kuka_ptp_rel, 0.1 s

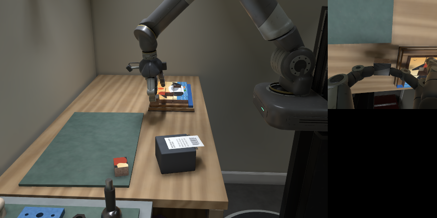R joints -5 32 -24 103 -9 59 54, 561 -161 104, -8 -10 -99, -2 -99 10, 37, tips 0 -32 158, 30 116 163, 0 28 160, -30 116 163. Torso joints 765. Base. Camera 457 1046 527, 5 -93 -37, -100 -5 0

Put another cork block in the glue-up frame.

PTP_REL {A1 2.74, A2 0.19, A3 -0.25, A4 -0.19, A5 0.27, A6 -0.41, A7 -2.86}
GRIP(34.1)
